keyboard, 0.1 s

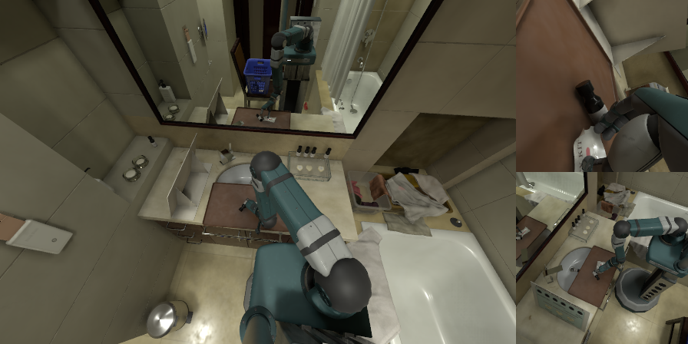R -25 954 421, 11 91 40, -77 -18 61, 34, tips 15 25 123, 21 73 125, 4 74 126. Base. Head 8 55. Camera 1755, 0 82 58, 100 0 0

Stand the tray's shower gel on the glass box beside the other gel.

> a1 w1 k1 z35 thumb 0 -5 -2 index 0 4 -1 middle 0 3 -1
